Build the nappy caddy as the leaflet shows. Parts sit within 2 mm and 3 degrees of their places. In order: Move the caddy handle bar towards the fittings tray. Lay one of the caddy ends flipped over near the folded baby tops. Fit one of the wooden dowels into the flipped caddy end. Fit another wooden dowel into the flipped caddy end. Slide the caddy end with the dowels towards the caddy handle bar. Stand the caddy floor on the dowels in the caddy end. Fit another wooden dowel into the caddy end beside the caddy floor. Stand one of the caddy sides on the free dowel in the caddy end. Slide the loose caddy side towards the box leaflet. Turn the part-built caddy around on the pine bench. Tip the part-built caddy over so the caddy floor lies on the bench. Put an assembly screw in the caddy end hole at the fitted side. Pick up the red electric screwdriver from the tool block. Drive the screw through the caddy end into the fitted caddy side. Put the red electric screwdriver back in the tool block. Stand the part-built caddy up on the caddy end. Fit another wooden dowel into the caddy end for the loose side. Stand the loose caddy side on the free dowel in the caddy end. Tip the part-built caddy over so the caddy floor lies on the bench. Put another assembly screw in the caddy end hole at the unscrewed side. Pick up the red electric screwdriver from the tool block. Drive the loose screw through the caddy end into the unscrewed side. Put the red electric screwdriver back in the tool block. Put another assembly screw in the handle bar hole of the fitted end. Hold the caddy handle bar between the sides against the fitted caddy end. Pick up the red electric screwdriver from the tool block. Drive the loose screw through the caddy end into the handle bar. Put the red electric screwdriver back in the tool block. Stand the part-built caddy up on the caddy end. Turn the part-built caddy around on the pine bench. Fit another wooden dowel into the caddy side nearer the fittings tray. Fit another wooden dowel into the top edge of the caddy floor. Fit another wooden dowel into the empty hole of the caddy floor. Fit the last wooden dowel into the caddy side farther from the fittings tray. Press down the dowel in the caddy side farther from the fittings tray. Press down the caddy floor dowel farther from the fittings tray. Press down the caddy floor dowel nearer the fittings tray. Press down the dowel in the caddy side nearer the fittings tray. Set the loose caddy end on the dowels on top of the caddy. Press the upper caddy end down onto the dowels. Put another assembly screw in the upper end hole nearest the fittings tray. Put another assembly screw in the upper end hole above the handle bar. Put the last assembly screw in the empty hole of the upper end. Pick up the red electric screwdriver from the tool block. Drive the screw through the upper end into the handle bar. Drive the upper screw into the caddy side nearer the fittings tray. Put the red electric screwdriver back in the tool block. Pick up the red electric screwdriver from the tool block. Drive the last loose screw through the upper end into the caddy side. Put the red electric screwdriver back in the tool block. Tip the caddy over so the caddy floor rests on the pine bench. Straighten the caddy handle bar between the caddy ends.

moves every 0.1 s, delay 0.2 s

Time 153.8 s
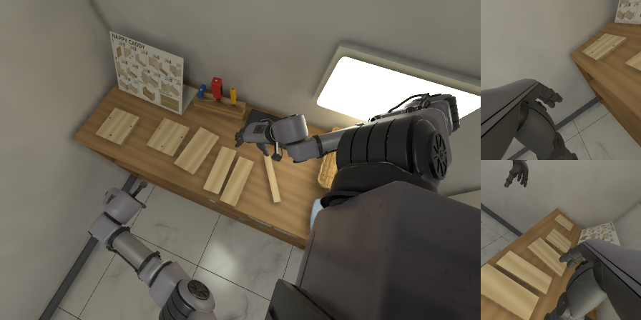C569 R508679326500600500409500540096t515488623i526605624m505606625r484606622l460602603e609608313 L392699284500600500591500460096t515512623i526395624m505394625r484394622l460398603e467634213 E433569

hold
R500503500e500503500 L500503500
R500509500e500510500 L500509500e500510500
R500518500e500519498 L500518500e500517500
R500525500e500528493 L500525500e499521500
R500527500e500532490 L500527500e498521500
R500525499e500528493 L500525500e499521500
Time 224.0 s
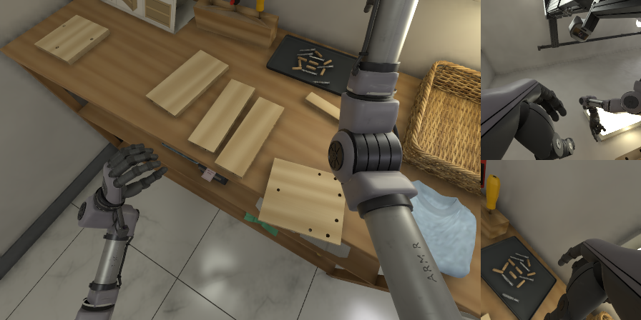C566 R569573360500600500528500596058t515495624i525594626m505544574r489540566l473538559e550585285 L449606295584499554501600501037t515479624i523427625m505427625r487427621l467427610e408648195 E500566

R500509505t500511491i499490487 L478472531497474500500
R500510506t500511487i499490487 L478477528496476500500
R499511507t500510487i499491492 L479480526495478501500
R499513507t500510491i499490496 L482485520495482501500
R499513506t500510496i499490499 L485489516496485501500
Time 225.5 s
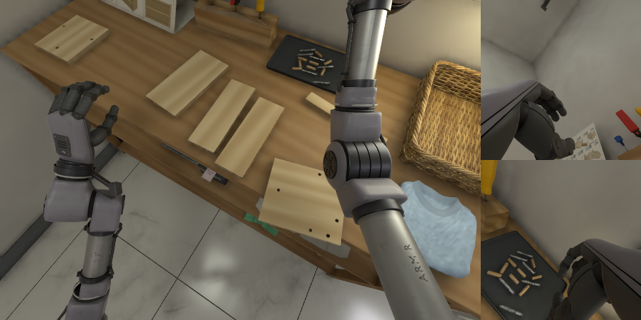C566 R569592370500600500528500596010t516528608i522561609m505543575r489540566l473538559e550591284 L426588322526518595500598481037t515479624i523427625m505427625r487427621l467427610e406648206 E500566

R499511506t502515493i499486492m500500497r500500497l500500498 L493499507495494501500
R499511505t500501500i500501500m500500499r500500501l500499500 L494500506495494501500
R499510505i500507503m500500501r500500501 L494499506495495501500
R500510505 L494500507495495501500
R500509505m500500501l500500501 L493500508493494502500
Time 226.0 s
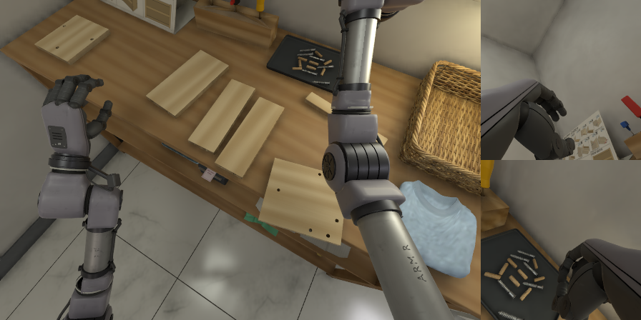C566 R568597373500600500528500596001t516535607i522558608m505543573r489540566l473537559e549593283 L423588326516526595500596473037t515479624i523427625m505427625r487427621l467427610e408648210 E500566

R500508505 L493501509491493503500
R500507504 L493502512489492504500
R500506504 L494503514486492504500
R500506503 L498503515484494504500
R500506503 L502502516483496505500
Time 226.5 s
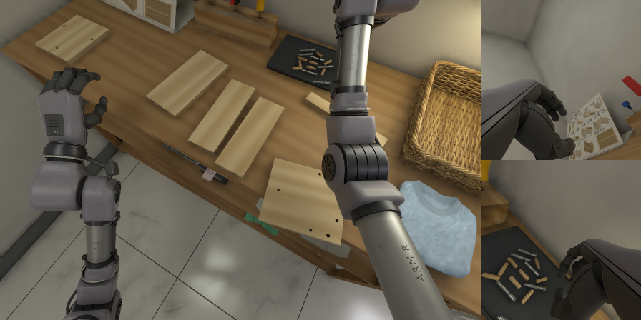C566 R568601376500600500528500596006t516531608i522562609m505543574r489540566l473537560e549593283 L419590331503543590499590457037t515479624i523427625m505427625r487427621l467427610e413648220 E500566

R500505503 L507501515484499505500
R500504503500499500500 L511499513485502505500
R500504502 L513498510488503504500
R500503501 L511497507492503503500
R500503500 L507498504495502502500
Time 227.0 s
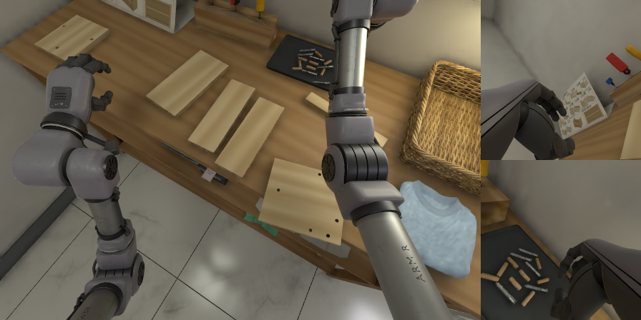C566 R568604377500600500527500596006t516531608i522562609m505543574r489540566l473537560e550593283 L422591337497564576492576436037t515479624i523427625m505427625r487427621l467427610e425645239 E500566

hold
hold
hold
R485501502500495500500
R470502503500490500500
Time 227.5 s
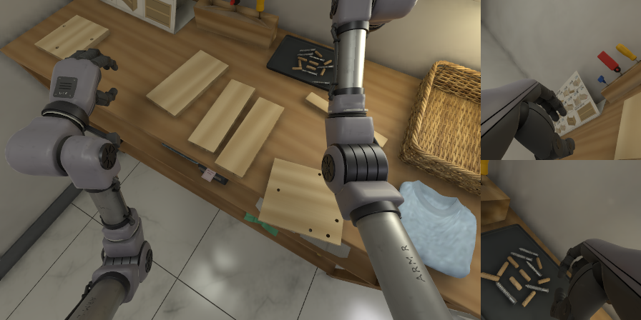C566 R568605377500600500527500596006t516531608i522562609m505543574r489540566l473537560e550593283 L424590338497568574490573432037t515479624i523427625m505427625r487427621l467427610e427643243 E500566

R459504504500486500500
R458504503500486500500
R465503502500488500500
R474502502500491500500
R487501501500495501500
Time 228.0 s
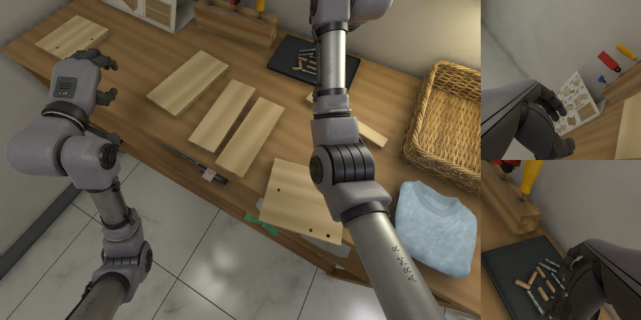C566 R551606379501600500506500600006t516531608i522562609m505543574r489540566l473537560e542593283 L424590338497568574490573432037t515479624i523427625m505427625r487427621l467427610e428643243 E500566

hold
R500500500
hold
hold
R500495500e500495500 L500495500e499495499
R500487500e500487500 L500487500e499487499
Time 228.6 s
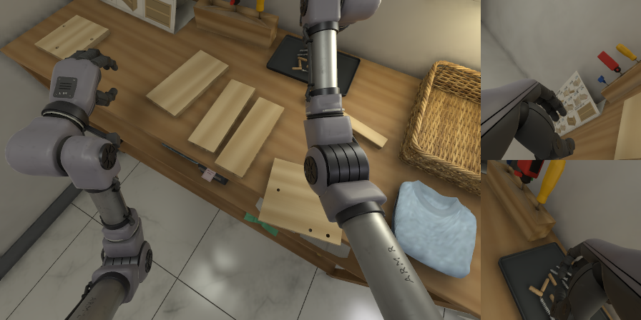C566 R547607379500600500502500600006t516531608i522562609m505543574r489540566l473537560e541593283 L424590338497568574490573433037t515479624i523427625m505427625r487427621l467427610e427643243 E500566

R500479501e500480500 L500479500e499480499
R500478501e500479500 L500478500e499478499
R500483500e500483500 L500483500e499483499
L500492500e499491499
R500499499
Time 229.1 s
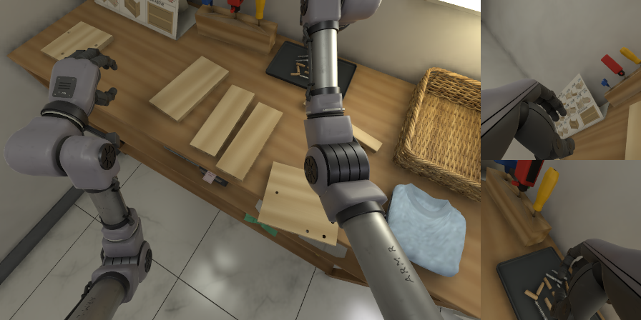C566 R547606379500600500502500600006t516531608i522562609m505543574r489540566l473537560e541592283 L424590338497568574490573433037t515479624i523427625m505427625r487427621l467427610e427642243 E500566

hold
hold
hold
hold
Rt500497504i500504505m500500503
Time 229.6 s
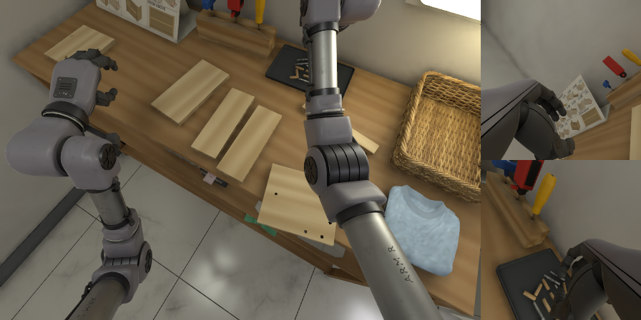C566 R547607379500600500502500600006t516531608i522562609m505543574r489540566l473537560e540593283 L424591338497568574490573432037t515479624i523427625m505427625r487427621l467427610e427643243 E500566

Rt499487512i501516514m500504520
Rt499475516i503532516m500522540
Rt500463511i503537509m500547546
Rt501470504i502525502m500551531
Rm500543512
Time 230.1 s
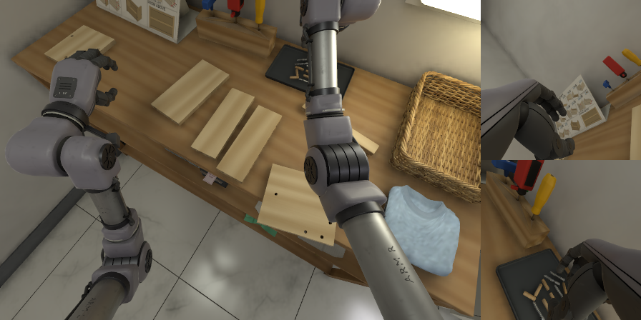C566 R547607379500600500502500600054t515508624i525593626m505562614r489540566l473537560e541593283 L424590338497568574490573433037t515479624i523427625m505427625r487427621l467427610e427643243 E500566

Rt500492499i500504499m500524501
Rm500511499
hold
R501501500t500504501i500499500m500499499
R501511500t500506501i500495501m500495500
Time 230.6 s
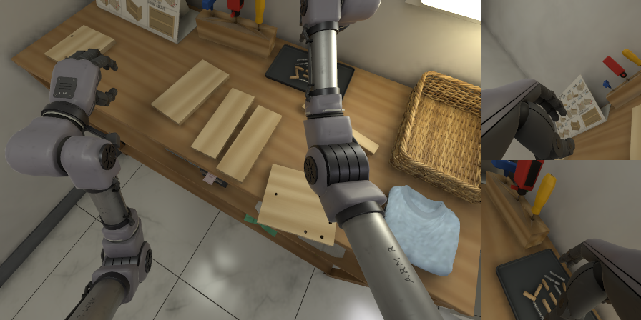C566 R547607379500600500502500600096t515488623i526605625m505606625r489540566l473537560e541593283 L424590338497568574490573433037t515479624i523427625m505427625r487427621l467427610e427643243 E500566

R501522500t500508501m500495500
R500526500t500507500i499494500m500494500
R500522500t500505500i500495500m500495500
R500513501501500499500t500505500i500496500m500495500
Rt499506500i500495500m500494500
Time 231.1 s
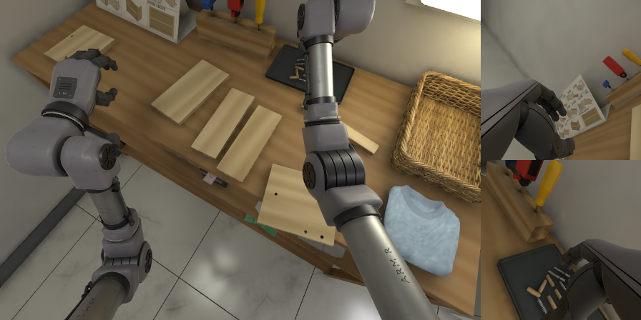C566 R547615379500600500502500600085t516498624i525597625m505599625r489540566l473537560e541597281 L424591338497568574490573432037t515479624i523427625m505427625r487427621l467427610e427643243 E500566

Rt499506500i500495500m500495500
Rt500506500i500495500m500495500
Rt500505500i500495500m500495500
Rt500505500i500495500m500495500
Rt500505500i500495500m500495500
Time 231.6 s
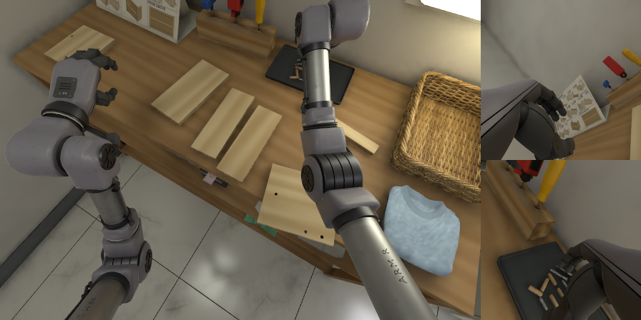C566 R547617380501600501502499600069t515506624i524590625m505591625r489540566l473537560e540599281 L424590338497568574490573433037t515479624i523427625m505427625r487427621l467427610e427643243 E500566

Rt500505500i500495500m500495500
Rt500504500i500495500m500495500
Rt500504500i500495500m500495500
Rt500504500i500495500m500495500
Rt500504500i500495500m500495500
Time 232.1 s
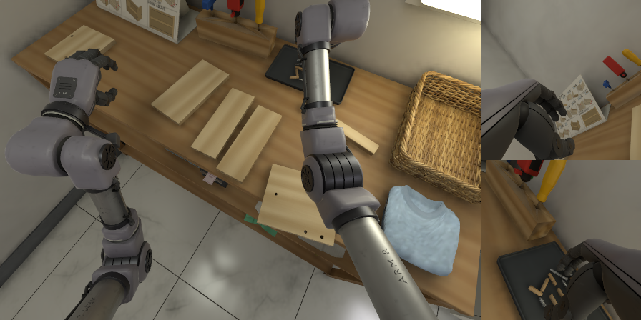C566 R547617380501600501502499600055t515513624i524582625m505583625r489540566l473537560e540599281 L424590338497568574490573433037t515479624i523427625m505427625r487427621l467427610e427643243 E500566

Rt500504500i500495500m500495500
Rt500503500i500495500m500495500
Rt500504500i500495500m500495500
Ri500495500m500495500
Rt500504500i500495500m500495500
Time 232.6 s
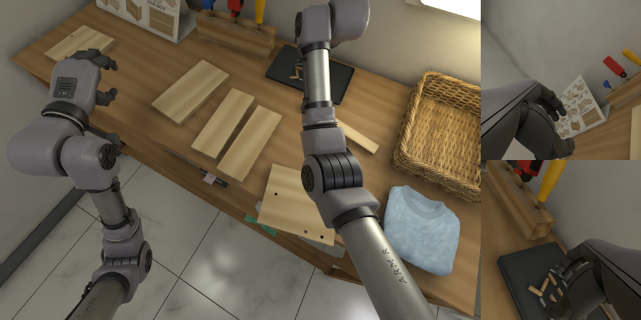C566 R547617380501600501502499600042t515518624i523575625m505576625r489540566l473537560e540599281 L424590338497568574490573433037t515479624i523427625m505427625r487427621l467427610e427643243 E500566

Rt500504500i500495500m500495500
Rt500504500i500495500m500495500
Rt500504500i500495500m500495500
Rt500504500i500495500m500495500
Rt500504500i500495500m500495500
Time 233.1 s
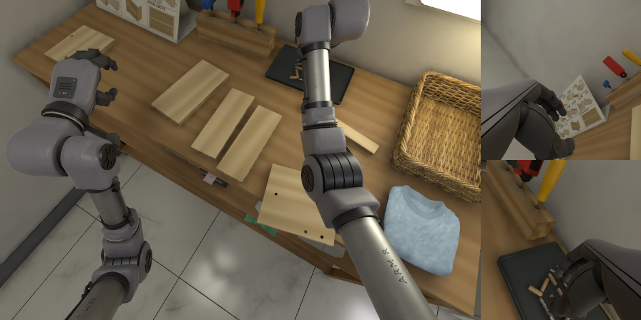C566 R547617380501600501502499600029t515523624i522567625m505568625r489540566l473537560e540599281 L424590338497568574490573433037t515479624i523427625m505427625r487427621l467427610e427643243 E500566

Rt500504500i500495500m500495500
Rt500504500i500495500m500495500
Rt500505500i499495500m500495500
Rt500505500i500495500m500495500
Rt500505500m500496500
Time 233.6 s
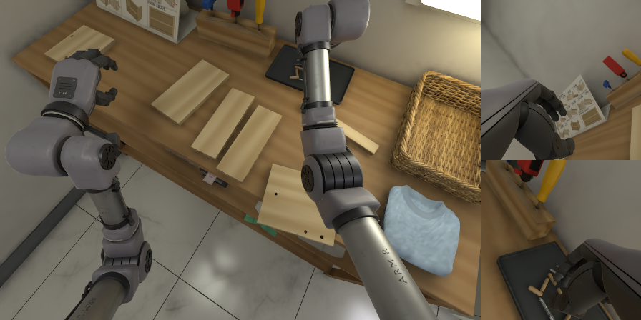C566 R547617380501600501502499600016t515529624i522560626m505561625r489540566l473537560e540599281 L424590338497568574490573433037t515479624i523427625m505427625r487427621l467427610e427643243 E500566

Rt500505500
Rt500505500
R499501500t500503499i500498499m500498499
R494506499t501509497i500495498m500495498r500500498l500501498
R488513499499499501500t500501500i500499500m500499500r500500501l500501500
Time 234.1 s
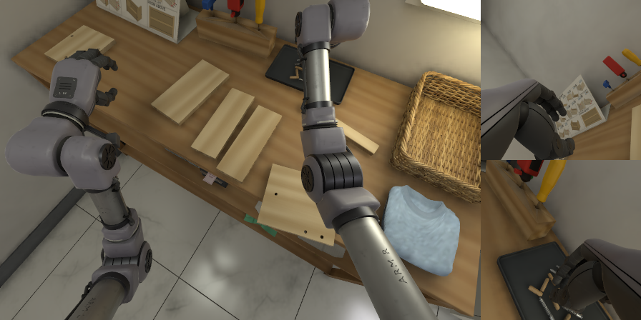C566 R547617380501600501502499600005t515536624i521556625m505557625r489540566l473537560e540599281 L424590338497568574490573433037t515479624i523427625m505427625r487427621l467427610e427643243 E500566

R486519499t500506498i500498499m500498499r500500499l500500499
R488522499t501510497i500496499m500497499r500500497l500500498
R493520499t499498501i500502501m500502501r500500501l500500501
R497516499l500500501
R500510500
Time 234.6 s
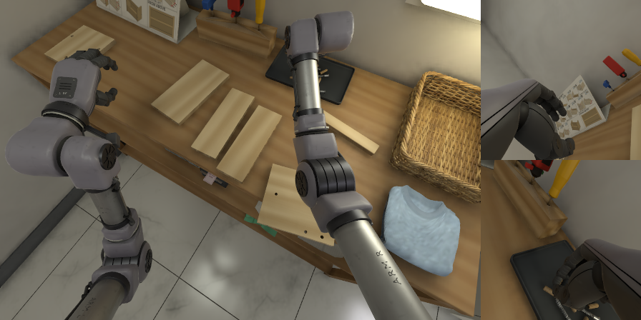C566 R542626379500600500501500600000t516543622i521554625m505553624r489540564l473538558e537602279 L424590338497568574490573432037t515479624i523427625m505427625r487427621l467427610e427643243 E500566

Rt500497501
hold
R500500500
hold
hold
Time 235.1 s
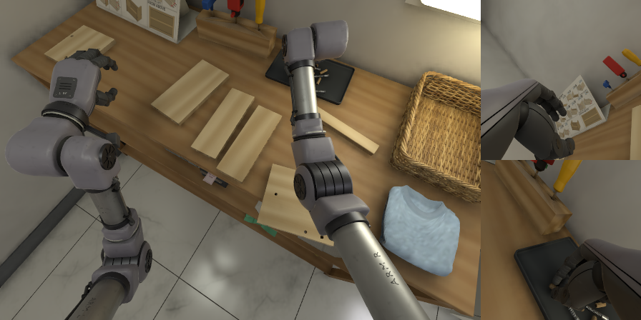C566 R542628379500600500501500600004t515537624i521556626m505556625r489540567l473538559e537603278 L424590338497568574490573433037t515479624i523427625m505427625r487427621l467427610e427643243 E500566

hold
hold
R491500500
R483500500
R479500500
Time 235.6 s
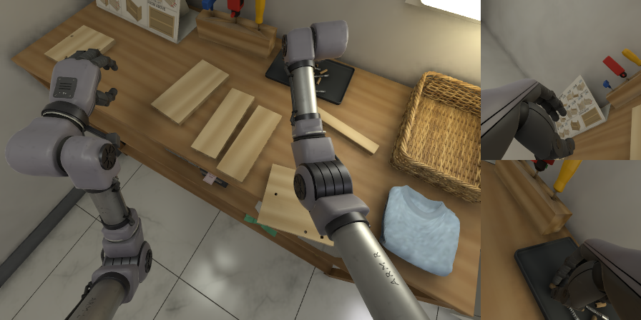C566 R541628379500600500501500600004t515537624i521556626m505556625r489540567l473538559e537603278 L424591338497568574490573433037t515479624i523427625m505427625r487427621l467427610e427643243 E500566

R482499500
R489496500
R496490501
R500481501
R500474500
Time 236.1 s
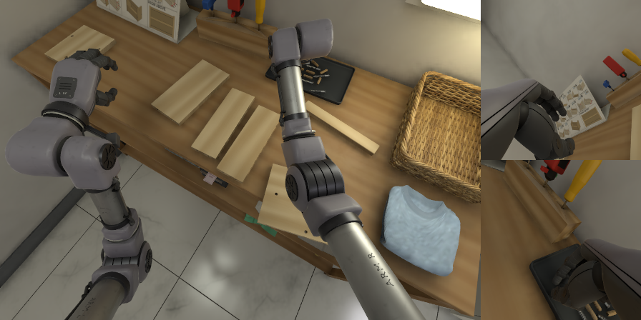C566 R534626379500600500501500600004t515537624i521556626m505556625r489540567l473538559e533601278 L424590338497568574490573432037t515479624i523427625m505427625r487427621l467427610e427643243 E500566

R500480500
hold
hold
hold
hold
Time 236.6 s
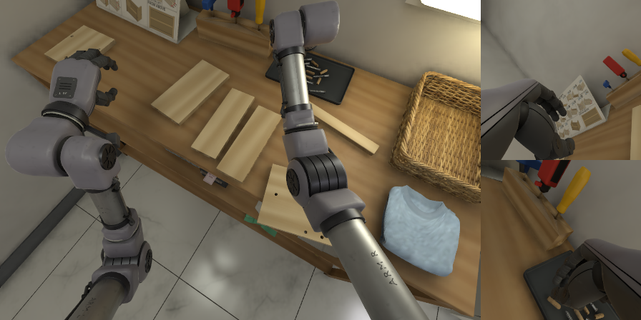C566 R534619379500600500501500600004t515537624i521556626m505556625r489540567l473538559e533598280 L424590338497568574490573433037t515479624i523427625m505427625r487427621l467427610e427643243 E500566

hold
R505504499500505500500
R510508497500509500500
R512514496500511500500
R510517497500509499500
R506518499
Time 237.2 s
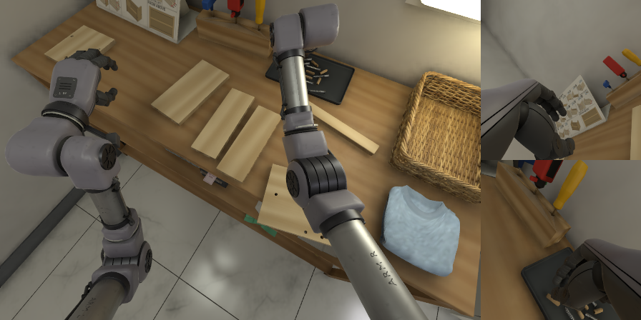C566 R536621379500600500509500600004t515537624i521556626m505556625r489540567l473538559e533601278 L424590338497568574490573433037t515479624i523427625m505427625r487427621l467427610e427643243 E500566

R502514500500502500500
R500508500
hold
hold
hold
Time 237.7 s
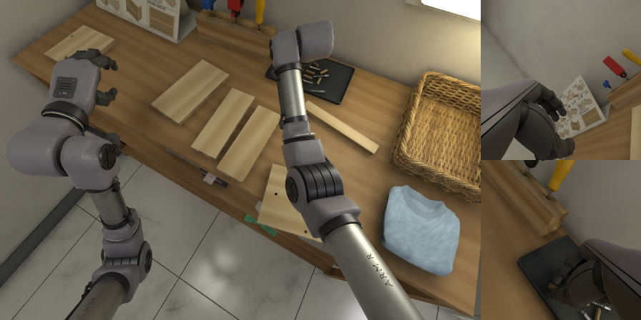C566 R538628378500600500516500599004t515537625i521556626m505556625r489540567l473538559e533604277 L424590338497568574490573433037t515479624i523427625m505427625r487427621l467427610e427643243 E500566

hold
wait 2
R500500504500494500500
R501500508500487500500
R501499511500484500500
R501499511500484500500
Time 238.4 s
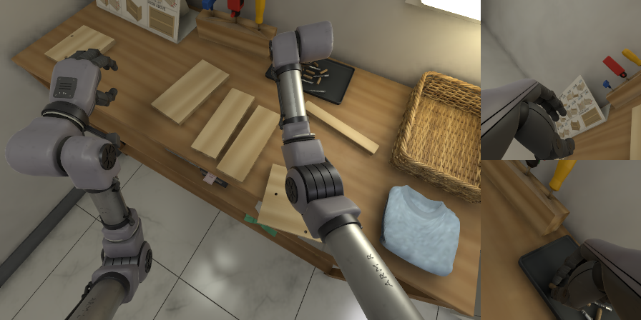C566 R538628379500600500511500599004t515537625i521556626m505556625r489540567l473538559e534602278 L424590338497568574490573432037t515479624i523427625m505427625r487427621l467427610e427643243 E500566

R499500510500485500500
R499499508501487500500
R500496505
R500491502500497500500
R499481500
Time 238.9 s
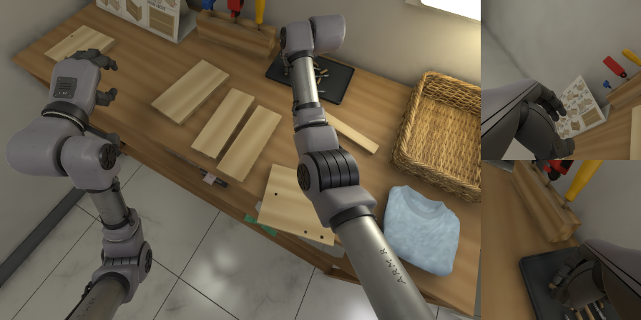C566 R538628384500600500485500599004t515537625i521556626m505556625r489540567l473538559e539596282 L424590338497568574490573433037t515479624i523427625m505427625r487427621l467427610e427643243 E500566

R499474500
R500480500
hold
hold
hold
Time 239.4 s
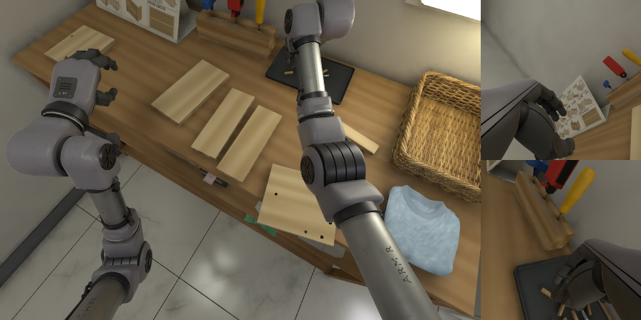C566 R538619384501600500484500599004t515537625i521556626m505556625r489540567l473538559e539592283 L424590338497568574490573433037t515479624i523427625m505427625r487427621l467427610e427643243 E500566

hold
R500500501
Rt500499500i500503500
Rt499489502i501515503m500494494
Rt500471503i503532503m500484475
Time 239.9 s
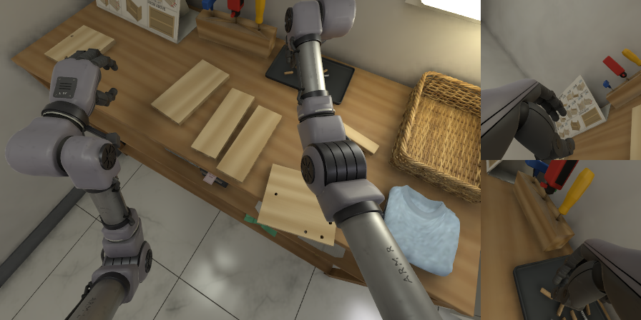C566 R538619384501600500484500599004t515537625i521557626m505556625r489540567l473538559e539591283 L424590338497568574490573433037t515479624i523427625m505427625r487427621l467427610e427643243 E500566

Rt500458500i504541500m500486458
Rt501461496i503534496m500494459
hold
hold
Rm500501496
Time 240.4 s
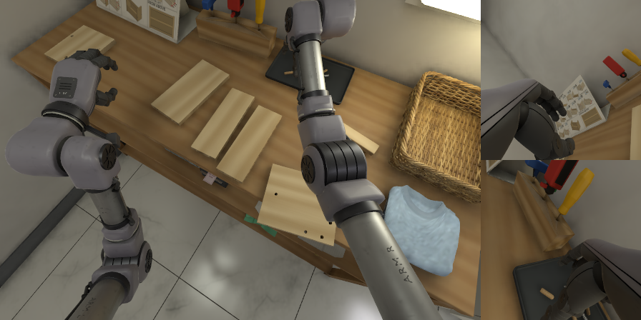C566 R538619384501600500484500599066t515491624i526603625m505542578r489540567l473538559e539591283 L424590338497568574490573433037t515479624i523427625m505427625r487427621l467427610e427643243 E500566

hold
R501500500500503500500t500507501i500497501
R504501500500507500500t500511502i499493501
R506503500500511500500t500514501i499490501
R509504500500515500500t500512497i499489500
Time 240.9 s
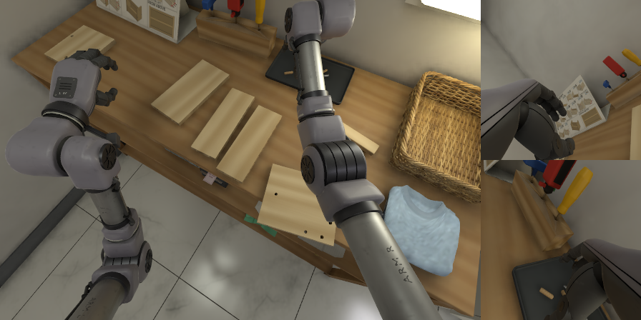C566 R539619384500600500488500599063t515494624i526602626m505543574r489540567l473538559e538592283 L424590338497568574490573433037t515479624i523427625m505427625r487427621l467427610e427643243 E500566

R509504501500517500500t500511492i499490497
R509503501500516500500t500510488i499490492
R507503501500512500500t500510487i499490489
R506502500500509500500t500510491i499491487
R504501500500506500500t500511495i499491491
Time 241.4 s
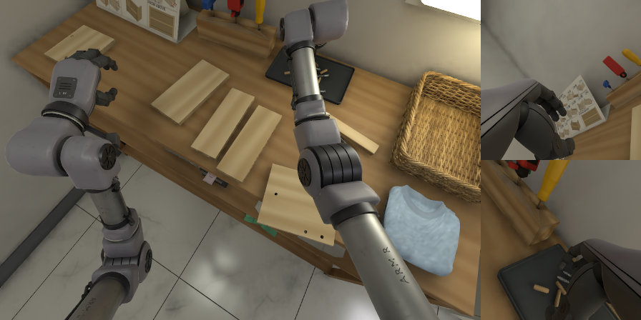C566 R543621384500600500514500599035t516513613i524583619m505543574r489540567l473538559e537593282 L424590338497568574490573433037t515479624i523427625m505427625r487427621l467427610e427643243 E500566

Rt500510498i499490495
Rt500510499i499490498
Rt500509500i499490500
Rt500504501i500498500
Rt501502498i500494497m500500499r500500498l500500499
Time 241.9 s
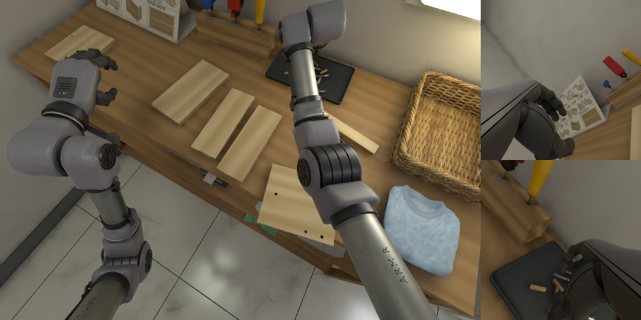C566 R544621384500600500519500598013t515528608i523568610m505543574r489540567l473538559e537593282 L424590338497568574490573433037t515479624i523427625m505427625r487427621l467427610e427643243 E500566

Rt500492500i500498500m500501500r500500499l500500501
Rt500496500i500495500
Rt500500501m500500501r500500501l500500501
Rt500504500
Rt500505500
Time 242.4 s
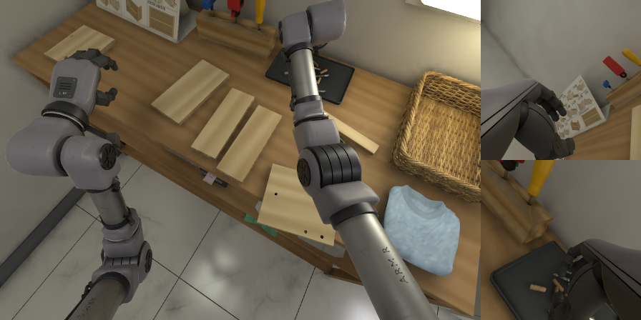C566 R544621384500600500519500598012t516526609i522562609m505544574r489540566l473538560e537593282 L424590338497568574490573433037t515479624i523427625m505427625r487427621l467427610e427643243 E500566

Rt500506498i499494498m500500499r500500499l500500499
Rt499500500i500500501r500500499
Rt499500500i500500501r500499500
Rt500500501i500503501r500500501
Rm500500501
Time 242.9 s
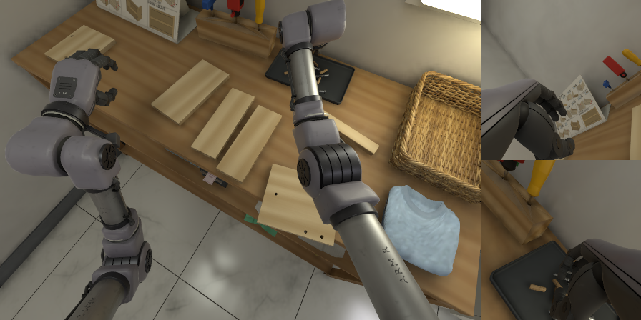C566 R544621384500600500519500598007t515530608i522560610m505544574r489540565l473538559e537593282 L424590338497568574490573433037t515479624i523427625m505427625r487427621l467427610e427643243 E500566

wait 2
R496508501500499500500
R493516502501498500500
R492522502500498500500
R494522502500498500500
R497519501
